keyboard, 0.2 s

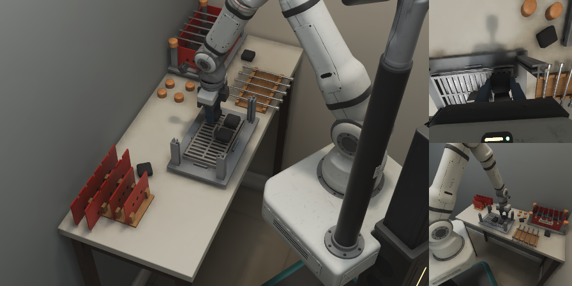R -1 1201 1227, 3 100 7, 38 -8 92, 39. Base. Camera 1271, 0 73 68, 100 0 0

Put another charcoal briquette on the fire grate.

> f5 x2
